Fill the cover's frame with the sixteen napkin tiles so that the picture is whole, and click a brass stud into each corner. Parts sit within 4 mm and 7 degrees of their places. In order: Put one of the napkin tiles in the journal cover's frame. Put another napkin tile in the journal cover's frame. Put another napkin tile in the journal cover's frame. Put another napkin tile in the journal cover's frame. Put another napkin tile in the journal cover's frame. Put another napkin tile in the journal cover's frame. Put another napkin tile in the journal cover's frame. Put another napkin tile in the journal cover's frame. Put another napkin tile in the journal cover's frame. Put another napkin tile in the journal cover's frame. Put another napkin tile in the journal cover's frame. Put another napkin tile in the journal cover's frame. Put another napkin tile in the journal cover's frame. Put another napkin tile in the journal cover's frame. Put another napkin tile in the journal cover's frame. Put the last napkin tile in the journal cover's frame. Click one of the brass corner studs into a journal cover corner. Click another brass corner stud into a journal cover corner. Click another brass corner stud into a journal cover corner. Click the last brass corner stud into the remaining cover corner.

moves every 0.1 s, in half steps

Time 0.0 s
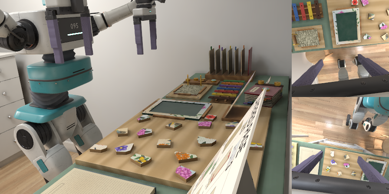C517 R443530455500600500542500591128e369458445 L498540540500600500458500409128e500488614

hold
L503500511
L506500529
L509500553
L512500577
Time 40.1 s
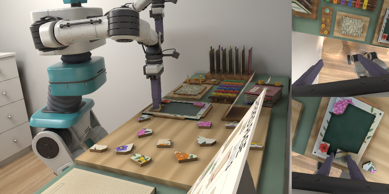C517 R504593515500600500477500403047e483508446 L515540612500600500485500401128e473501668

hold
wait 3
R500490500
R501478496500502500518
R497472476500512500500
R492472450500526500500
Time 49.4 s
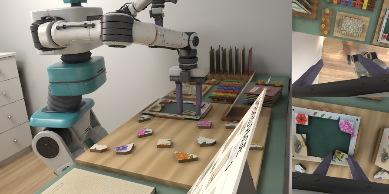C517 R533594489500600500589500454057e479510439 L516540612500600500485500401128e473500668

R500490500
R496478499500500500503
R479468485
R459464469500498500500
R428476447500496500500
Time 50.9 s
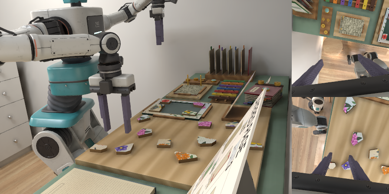C517 R471586443501600501592499462060e405514406 L515540612500600500485500401128e473500668

R420504440e387526526
R442512457
R466522473498498501500
R483522487
R495516496
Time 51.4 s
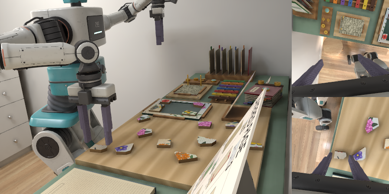C517 R457591433500600500593500464060e385518412 L516540612500600500485500401128e473500668

R500510500
hold
hold
hold
R501508498502500501500
R501514498
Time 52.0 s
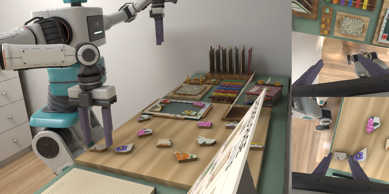C517 R457592433500600500593500464060e386517411 L515540612500600500485500401128e473500668

R501516498
R500512500
R500508500
R500504500500500500460
R500500500500500500460
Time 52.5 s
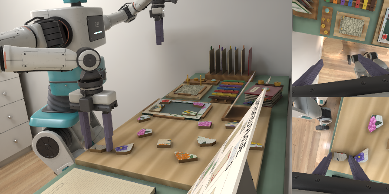C517 R457595433500600500593500464060e386517411 L516540612500600500485500401128e473500668

R500498500500500500460
R500500500500500500460
R500500500500500500490
R500500500500500500490
R500498500500500500490
R500488500
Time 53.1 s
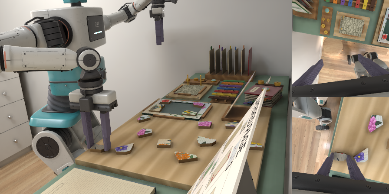C517 R457594433499600500593501464046e386517411 L516540612500600500485500401128e473500668

R503476505
R513468521
R526466544500502500500
R545474572500504500500
R558486597
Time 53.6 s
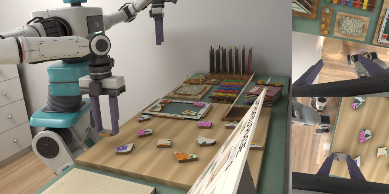C517 R465587445500600500593500462046e397515408 L515540612500600500485500401128e473500668

R564496607500502500500
R563500609502504499500e658468502 Le500502500
R565500608502504499500
R566500606502504499500
R565502608502504499500
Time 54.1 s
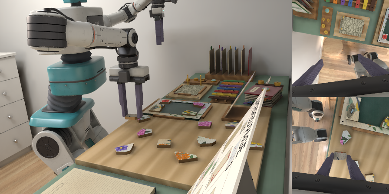C517 R483587475499600500591501460046e441507410 L516540612500600500485500401128e473501668

R565500608501504498500
R565500608501504498500e620488580
R565500608502504499500e604488590
R567500608502504499500
R567500604502504499500
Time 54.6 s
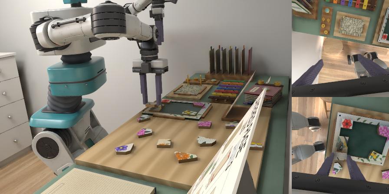C517 R501587506499600499590501456046e474504434 L516540612500600500485500401128e474501668

R559500593501504498500
R551500580
R538508555
R524516532502502499500
R512518514
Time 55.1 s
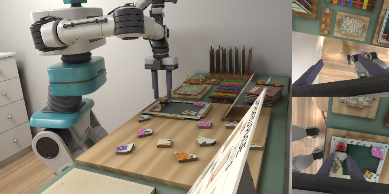C517 R511589522499600500589501454046e486507452 L516540612500600500485500401128e474501668

R506516502
R502510499
hold
hold
hold
R497500495
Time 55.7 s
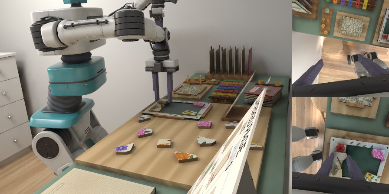C517 R511591522500600500589500454046e486508453 L516540612500600500485500401128e474501668

R495500494500502500500
R497504495
R501508498
R500510500
R500510500
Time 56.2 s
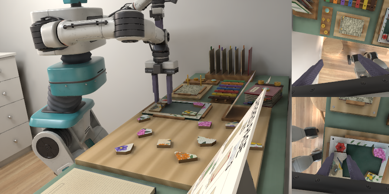C517 R511592521500600500588500453046e486509452 L516540612500600500485500401128e474501668

R500508500
R500506500
hold
R498502501
hold
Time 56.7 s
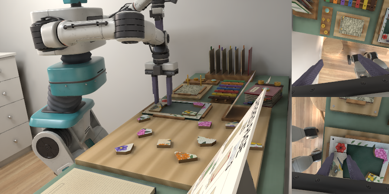C517 R510594521500600500588500453046e486510452 L516540612500600500485500401128e474501668

R500500500500500500510
R500500500500500500506
hold
hold
hold
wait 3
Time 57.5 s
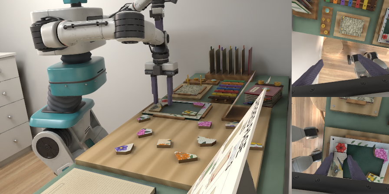C517 R510594521500600500588500453052e486510452 L516540612500600500485500401128e474501668

R500488500
R501476498500502500506
R505468489500518500500
R513468477500538500500
R525478459500562500500
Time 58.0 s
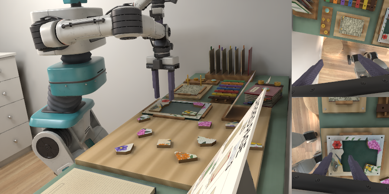C517 R513587518500600500577500436058e485507450 L515540612500600500485500401128e474501668

R531494447500582500500e484486470
R533500441500590500500e483492468
R533500439500592500500e481498467
R533502439499594502500
R535500442498592499500
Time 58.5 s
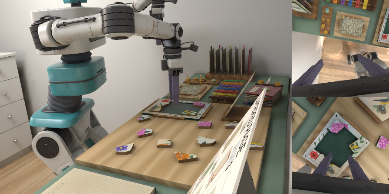C517 R522586501499600501499501400058e480505441 L516540612500600500485500401128e473501668

R535500442498592499500
R533500441500592500500
R533500441500592500500
R535500442498592499500
R535500440498592499500e491494489
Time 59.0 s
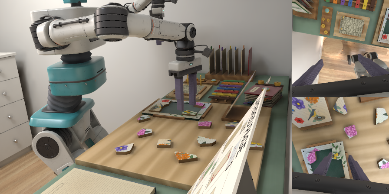C517 R531586484500600500421500438058e476506436 L516540612500600500485500401128e473501668

R533500439500592500500e494494492
R533500441500592500500
R532500443498590499500
R530500449498582499500
R526502456500570500500
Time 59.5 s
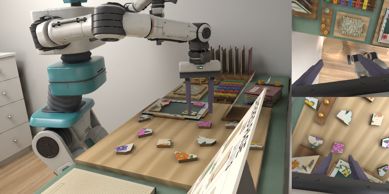C517 R540586469500600500402500518058e475505434 L515540612500600500485500401128e473501668

R518512468500548500500
R510522482498530499500
R504522493498514499500
R502516499
R500508500
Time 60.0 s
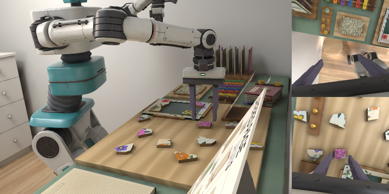C517 R542591465500600500407500537058e475508434 L516540612500600500485500401128e473501668

R500502500
R500500500
hold
R500502500
R500508500
R500516500
R500516500
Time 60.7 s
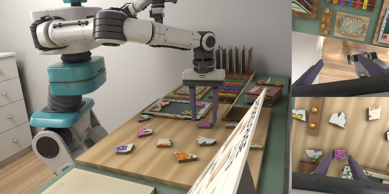C517 R542593465500600500407500537058e475509434 L515540612500600500485500401128e473501668

R500514500
hold
R500504500502500501460
R502500501502500501460
R500500500500500500460
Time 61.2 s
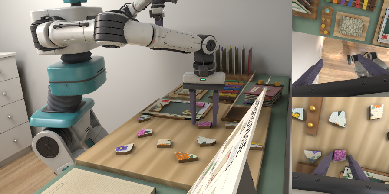C517 R542595465500600501407499537058e475510435 L516540612500600500485500401128e473501668

R500500500
R501500498500500500490
R500500500500500500490
R500498500500500500490
R500488500
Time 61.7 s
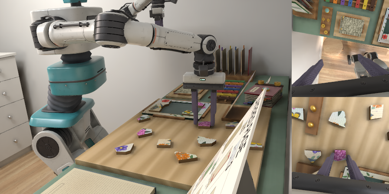C517 R542595465500600500407500537045e475510435 L516540612500600500485500401128e473501668

R499476502500498500500
R500468508500484500500
R499464516500466500500
R500472527500444500500
R500486535500424500500
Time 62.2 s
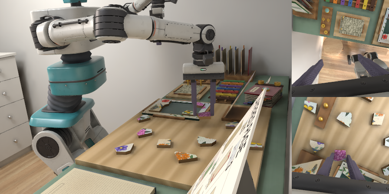C517 R542587468500600500401500511045e476507435 L515540612500600500485500401128e473501668

R499496539500416500500e510492516
R499500539500414500500
R499500539500416500500
R499500539500416500500
R499500539502414499500
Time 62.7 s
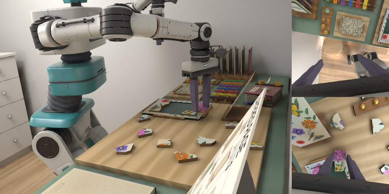C517 R542586479500600500424500435045e479506440 L516540612500600500485500401128e473501668

R499500539502414501500
R499500539500416500500
R500500540501416498500
R499500539501414498500
R499500539500414500500
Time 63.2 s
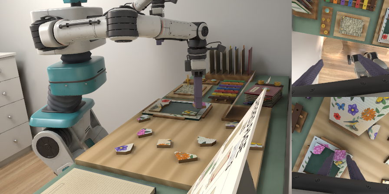C517 R541586490500600500497500400045e482508445 L516540612500600500485500401128e473501668

R499500539500414500500
R499500537500416500500
R500500534500426500500
R500502529500438500500
R500510521500454500500
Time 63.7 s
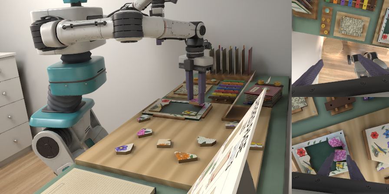C517 R541586500500600500565500424045e486509451 L516540612500600500485500401128e473501668

R500518515500472500500
R500518506500486500500
R499516502
hold
hold
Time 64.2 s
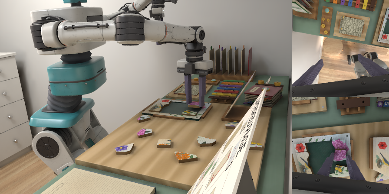C517 R541591502500600499575500434045e486511453 L516540612500600500485500401128e473501668

hold
R501502498
R499506496
R499508496
R500508500
R500510500
